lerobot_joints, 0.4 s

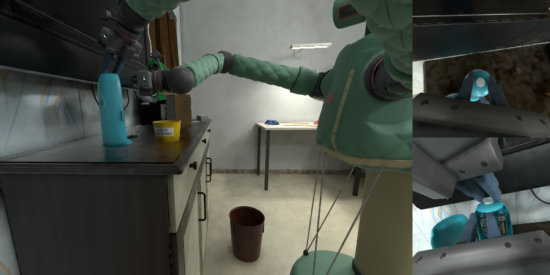R joints 108 8 -111 92 11 -71 -70, 940 208 1155, 99 14 0, 14 -99 0, 19. L joints 106 44 -92 92 82 -59 -151, 964 192 1191, 63 -28 -72, -41 -91 0, 28. Torso joints 605. Base. Camera 598 786 1077, 9 -98 -17, -100 -9 -2
{"right_j1.pos": 108.1, "right_j2.pos": 7.7, "right_j3.pos": -111.3, "right_j4.pos": 91.7, "right_j5.pos": 11.5, "right_j6.pos": -70.9, "right_j7.pos": -70.4, "right_grip.pos": 17, "left_j1.pos": 105.9, "left_j2.pos": 44.0, "left_j3.pos": -92.0, "left_j4.pos": 91.9, "left_j5.pos": 81.8, "left_j6.pos": -59.0, "left_j7.pos": -151.4, "left_grip.pos": 26, "t1.pos": 604.7, "forward.pos": 0.0, "left.pos": 0.0, "turn_left.pos": 0.0}

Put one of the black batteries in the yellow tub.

{"right_j1.pos": 107.4, "right_j2.pos": 7.6, "right_j3.pos": -111.5, "right_j4.pos": 91.5, "right_j5.pos": 10.8, "right_j6.pos": -71.0, "right_j7.pos": -70.0, "right_grip.pos": 17, "left_j1.pos": 105.4, "left_j2.pos": 43.7, "left_j3.pos": -92.5, "left_j4.pos": 91.5, "left_j5.pos": 82.2, "left_j6.pos": -59.5, "left_j7.pos": -151.7, "left_grip.pos": 26, "t1.pos": 603.8, "forward.pos": 0.0, "left.pos": 0.1, "turn_left.pos": 0.0}
